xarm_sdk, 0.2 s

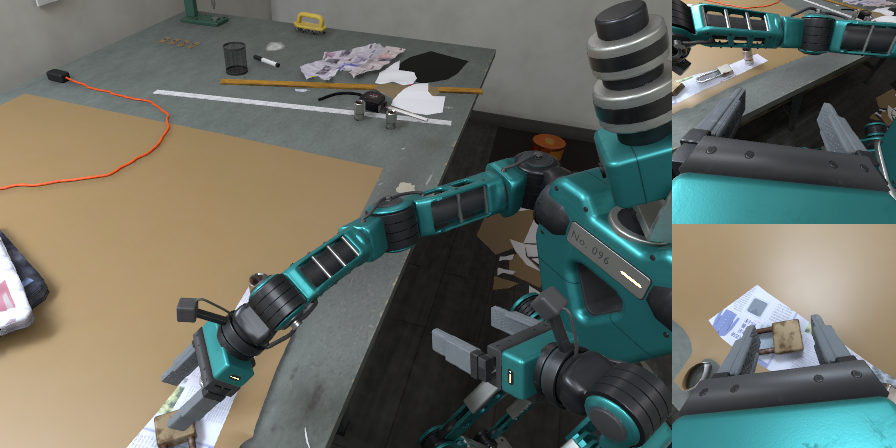R 765 -93 77, 75 -3 -66, -5 -100 0, 67. L 386 46 199, 15 -91 -39, -99 -11 -12, 94. Camera 731 385 720, -32 -72 -61, -92 40 1
right.set_servo_cartesian([764.8, -93.4, 77.2, 179.9, -48.5, -2.6])
right.set_gripper_position(604)
left.set_servo_cartesian([386.4, 46.3, 198.9, -162.5, -66.0, -99.8])
left.set_gripper_position(850)

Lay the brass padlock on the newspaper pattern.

right.set_servo_cartesian([744.4, -97.7, 117.3, 180.0, -48.4, -2.6])
left.set_servo_cartesian([386.3, 46.2, 199.0, -162.5, -66.0, -99.8])
